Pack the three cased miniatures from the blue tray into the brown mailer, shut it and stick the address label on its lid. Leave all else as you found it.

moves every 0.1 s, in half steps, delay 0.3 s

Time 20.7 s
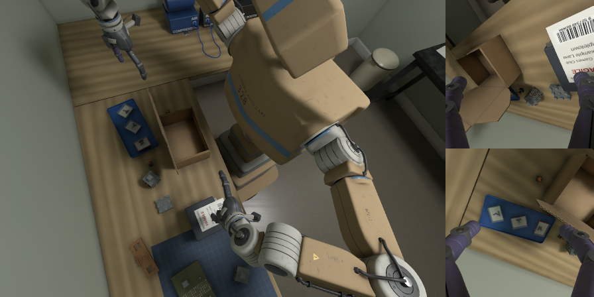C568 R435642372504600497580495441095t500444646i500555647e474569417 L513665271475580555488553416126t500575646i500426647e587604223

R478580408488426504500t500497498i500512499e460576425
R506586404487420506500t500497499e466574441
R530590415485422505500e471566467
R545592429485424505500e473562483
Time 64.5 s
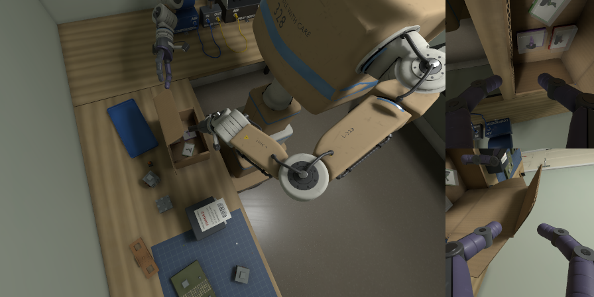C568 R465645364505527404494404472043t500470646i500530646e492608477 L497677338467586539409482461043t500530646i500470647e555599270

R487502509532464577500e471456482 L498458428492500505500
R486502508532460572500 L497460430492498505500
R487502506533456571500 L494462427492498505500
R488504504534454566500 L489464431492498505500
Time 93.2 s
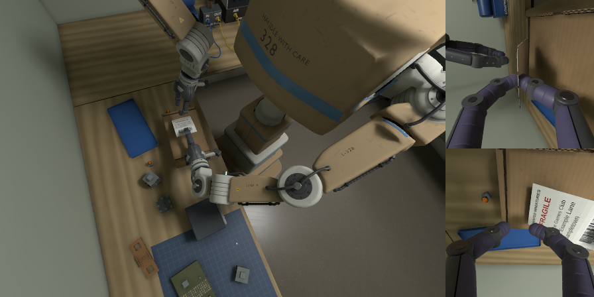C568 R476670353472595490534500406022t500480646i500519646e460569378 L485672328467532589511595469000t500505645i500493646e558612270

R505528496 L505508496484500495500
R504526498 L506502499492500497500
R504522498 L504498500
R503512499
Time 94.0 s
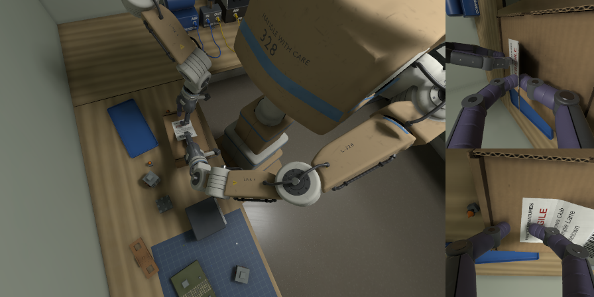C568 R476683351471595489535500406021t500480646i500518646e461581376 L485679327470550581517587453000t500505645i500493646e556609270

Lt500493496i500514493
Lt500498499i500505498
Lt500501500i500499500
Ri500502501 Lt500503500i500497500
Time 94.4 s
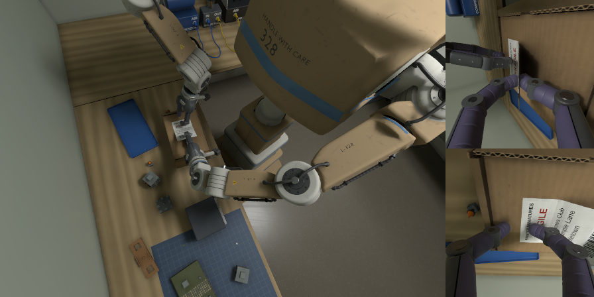C568 R476683351471595489535500406021t500480646i500518646e461581376 L485679327470550581517587453000t500505645i500493646e556609271

Lt500505500i500495500
Lt500511500i500492500
Ri500502502 Lt500511501i500494501
Lt500510501
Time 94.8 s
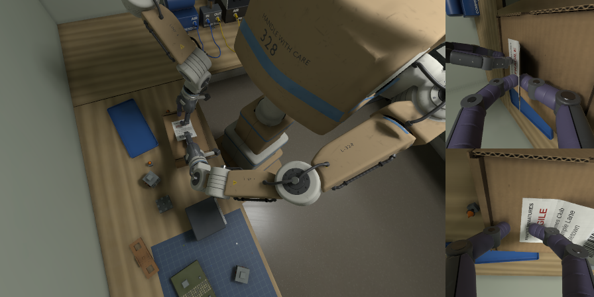C568 R476683351471595489535500406021t500480646i500518646e461581376 L485679327470550581517587453000t500506645i500492646e556609271

Ri500503502
Li500499500
hold
L503494502t500499500
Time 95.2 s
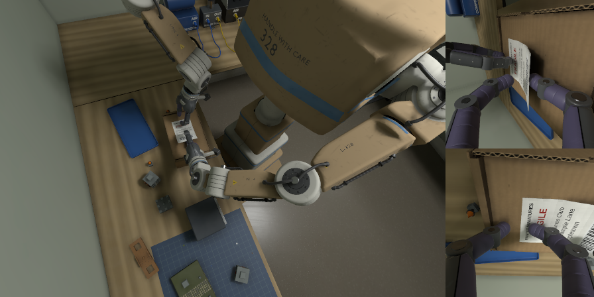C568 R477683350471595489535500406021t500480646i500518646e461581376 L485679327469550581517587453017t500518646i500485647e556609271

Ri500504502 L502490504t500498500
L503490502t500497500
Rt500501500 L504492498
Ri500505502 L506494494t500498500
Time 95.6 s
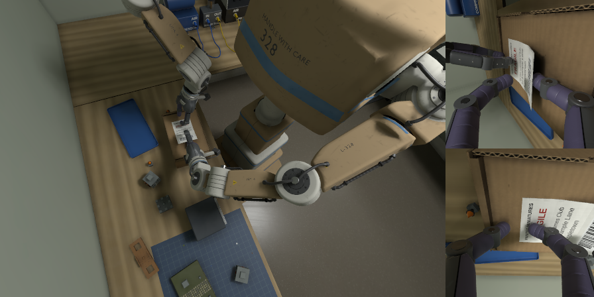C568 R477683350471595489535500406021t500480646i500518646e461581376 L485679327469550581517587453020t500521646i500484647e556609270

L506496490t500498500
L507496488t500497500
L507496485t500497499
L507496485t500497499
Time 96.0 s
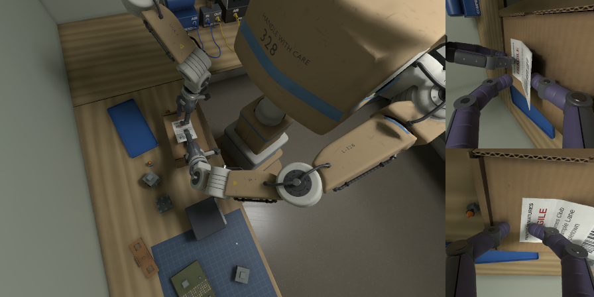C568 R477683351471595489535500406021t500480646i500518646e461581376 L485678327470550581517587453018t500519646i500484647e556608269

Rt500499500 L508498484t500497498
L508496484
Rt500499500i500501501 L508496484t500497498
Ri500499501
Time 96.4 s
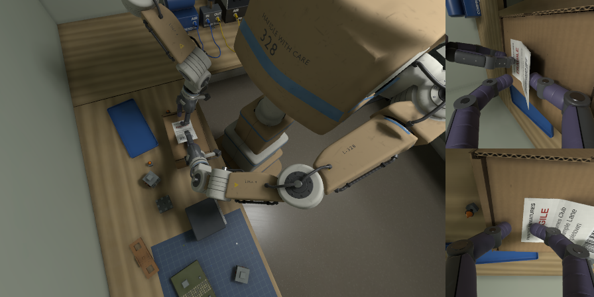C568 R477683350471595488535499406022t500482646i500520647e461581376 L486678326470550581517587453017t500518647i500484647e557608268

L504496490t500496498
Ri500496500
Ri500495500
Ri500494500
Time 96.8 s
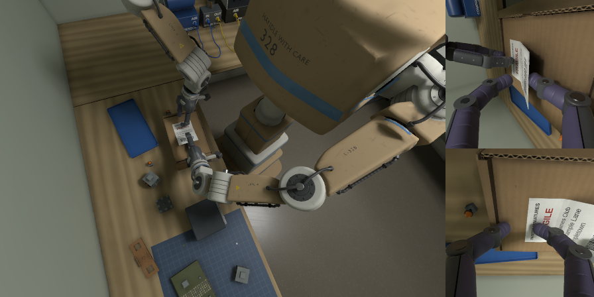C568 R477683350471595488535498406027t500481646i500524647e461581377 L486678324470550581517587453017t500517647i500484647e557608267

Ri500494500 L504496493
Ri500493500 L507496493
Ri500493500 Lt500501500
Ri500492499 Lt500502501
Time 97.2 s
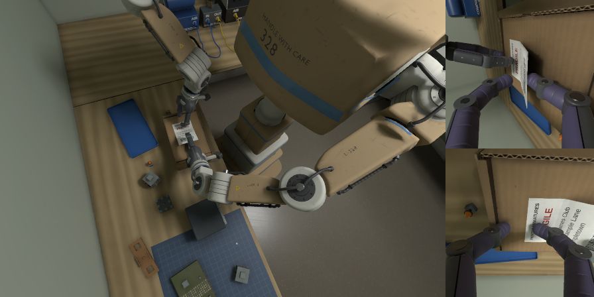C568 R477683350471595487535498406026t500481646i500523647e461581377 L487678324470550581517587453016t500516646i500484647e557608267

Lt500502501
Ri500492499
hold
hold
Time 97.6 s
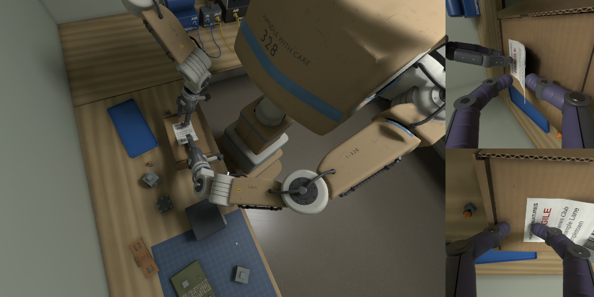C568 R477683350471595488535498406025t500481646i500522647e461581377 L487678322469550581517587453015t500515645i500484647e558608266

L508496484
R501502506 L514492466
R506492499t500498501i500497500 L523482448
R510480488503498499500 L528470437
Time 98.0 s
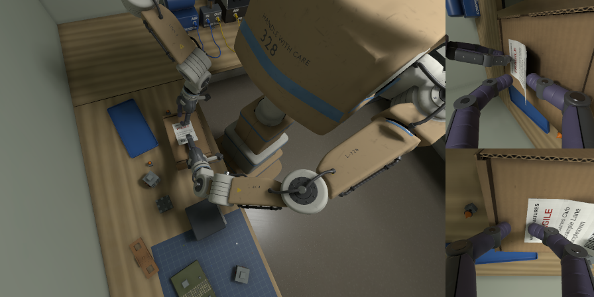C568 R477683350471595488535499406020t500481646i500517646e461581376 L487678322469550581517587453015t500516646i500484647e558608266

R518476464t500499500i500501500 L533460426
R524478447i500504500 L533458426
R529484431 L527466442
R529492431t500501500 L517476461
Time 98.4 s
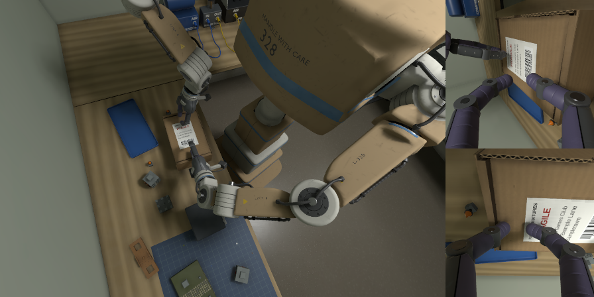C568 R477683350471595489535499406018t500480646i500515646e462580375 L490676315469550581517587453015t500516646i500484647e562605259

R524506444 L509484482
R514516466
R508522484
R503520495 L501498503
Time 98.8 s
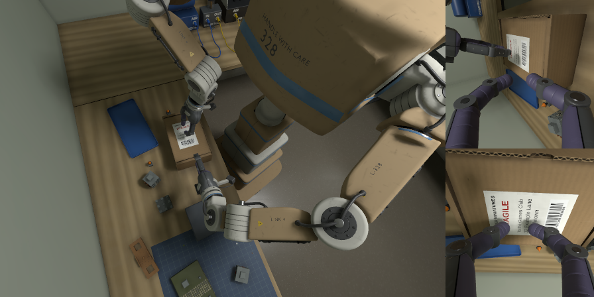C568 R483679336471595489536500407022t500480646i500518646e469579366 L496668300469550581517587453015t500516646i500484647e568599250

R502512501
hold
hold
hold
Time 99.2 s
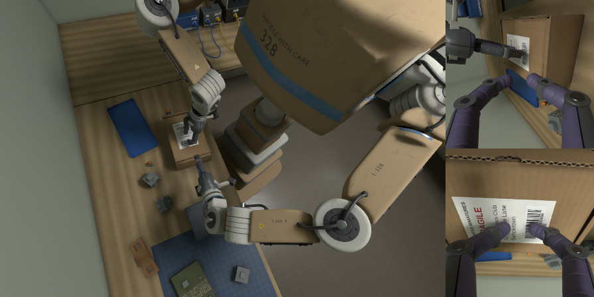C568 R485683330471595489536500407021t500481646i500519646e472583363 L496668299469550581517587453015t500516646i500484647e568599250

Ri500501501
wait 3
R501486503t500493501i500508501 L511490498t500506500i500494500e506486490
R504464505500500500500t500478500i500523500 L523482491t500518500i500482500e517478477
R507438519t500475500i500526500 L531476484t500526500i500474500e524480473
R514424535t500484499i500517499e491434506 L531476484e528484478
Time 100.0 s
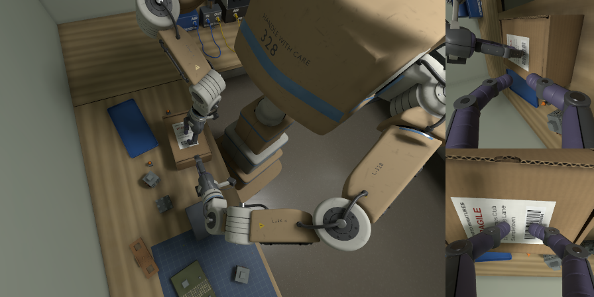C568 R485683330471595489536500407021t500480646i500518646e472583363 L496668299469550581517587453015t500516646i500484647e568599250

R515422547e497420505 L531476484e524486480
R514430549e505420503 L530476486
R511444542e507430504 L526480488
R509462531e507454504 L520484491
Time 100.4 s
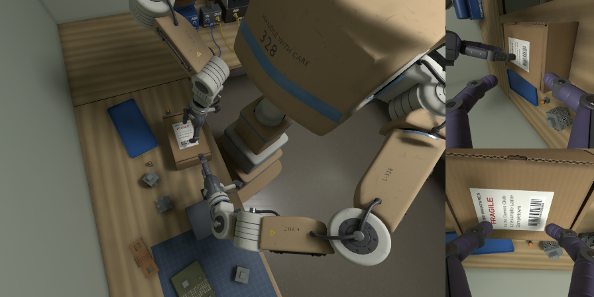C568 R486673333471595489536500407068t500457646i500542647e471574363 L501664296469550581517587453062t500540646i500462647e574595245

R505480518 L510490495
R502492508
hold
hold
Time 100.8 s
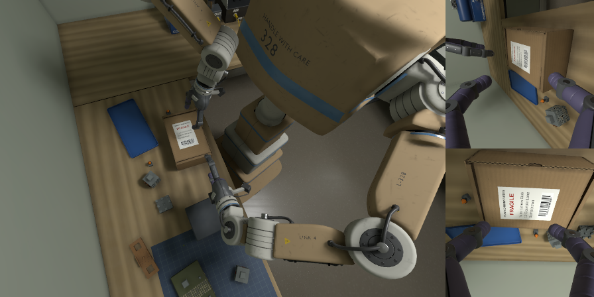C568 R488661341471595489536500407071t500456646i500543646e472560364 L506660293469550581517587453069t500543646i500457647e579592241

hold
L502496504
hold
hold
hold
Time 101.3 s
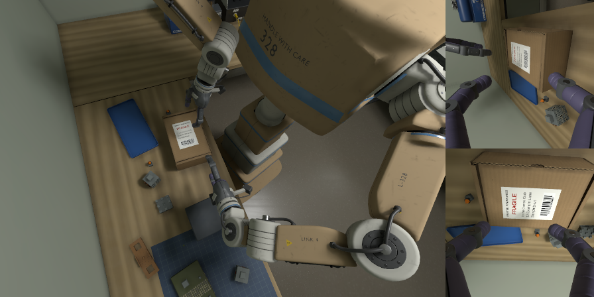C568 R488661342471595489536500407071t500456646i500543646e472559364 L507660292469550581517587453069t500543646i500457647e579591241

hold
hold
hold
hold
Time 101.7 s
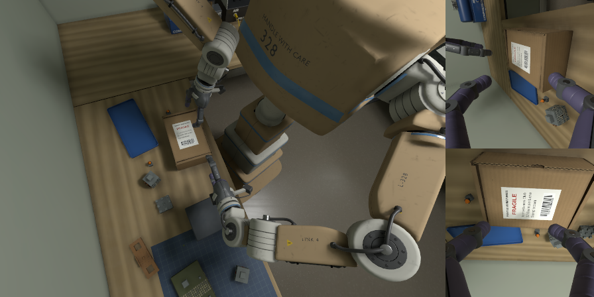C568 R488661342471595489536500407071t500456646i500543646e472559364 L507660292469550581517587453069t500543646i500457647e579591241

hold
hold
hold
hold
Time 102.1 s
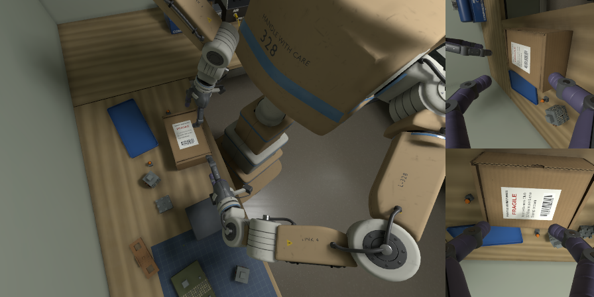C568 R488661342471595489536500407071t500456646i500543646e472559364 L507660292469550581517587453069t500543646i500457647e579591241

done
